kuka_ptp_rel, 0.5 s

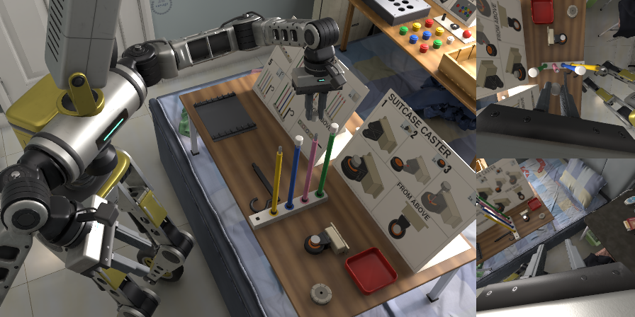R joints 86 70 -29 119 -78 103 23, 376 -278 760, 57 30 -77, 48 -88 1, 38. L joints 94 50 -65 83 93 -108 160, 500 283 645, 11 -16 -98, -82 -57 0, 19. Torso joints 395. Base. Camera 681 -559 1455, -27 59 -76, 91 42 0

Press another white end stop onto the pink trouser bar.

R: PTP_REL {A1 -0.17, A2 0.16, A3 0.04, A4 0.19, A5 0.03, A6 -0.17, A7 0.01}
L: PTP_REL {A1 1.04, A2 -3.05, A3 -4.64, A4 -2.15, A5 0.33, A6 3.94, A7 0.28}
L: GRIP(0.0)
SET_torso({t1 0.9})
